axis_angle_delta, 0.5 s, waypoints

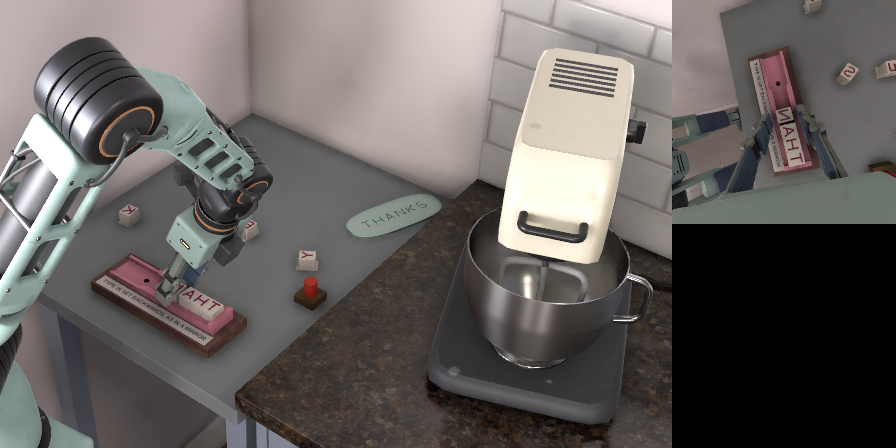R 409 -1 910, 6 44 -90, 99 -13 0, 44. Base. Camera -486 -730 1903, 70 37 -61, 49 -87 3

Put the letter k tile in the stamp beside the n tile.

position: 2.4 3.1 3.0; rotation: 0.25 0.04 0.97 1.2
base: 0.0 0.0 0.0
